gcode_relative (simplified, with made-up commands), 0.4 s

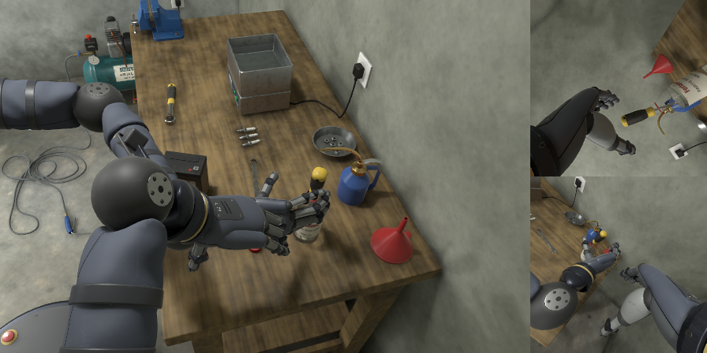R 495 -237 298, 0 0 -100, 100 0 0, 96, tips 15 -12 123, 21 106 124, 4 106 125, -13 107 122, -28 104 102. L 660 -139 227, 86 51 -8, -51 86 3, 88, tips 15 5 125, 21 -98 125, 4 -98 125, -13 -99 122, -27 -95 107. Camera 388 -506 791, 32 57 -76, 90 -44 4

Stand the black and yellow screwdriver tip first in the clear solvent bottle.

T2 G91 G1 X-10.4 Y-3.8 Z7.8 A0.5 B0.0 C0.3 S87.4
